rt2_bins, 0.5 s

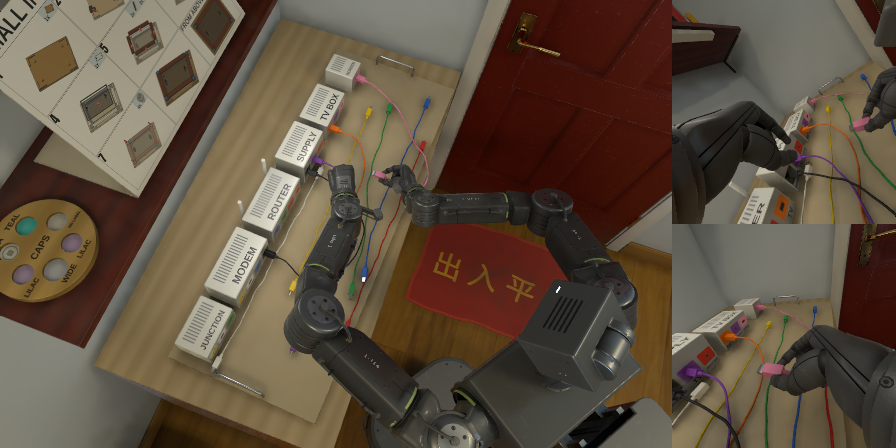R 662 -141 88, 68 37 -64, 48 -88 0, 4, tips 12 27 104, 14 51 106, 6 37 54, -8 34 49, -18 34 44. L 681 -20 171, 40 -25 -88, -75 46 -47, 3, tips 12 -28 105, 13 -51 106, 5 -36 62, -8 -34 56, -18 -33 50. Base. Camera 155 422 1397, 32 -26 -91, -58 -82 3

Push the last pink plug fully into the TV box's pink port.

0 128 128 130 128 128 128 255 128 125 129 128 130 129 128 128 129 128 129 128 128 128 128 128 128 128 128 128 128 242 128 128 128 128 128 128 128 128 128 128 128 128 128 128 128 128 128 128
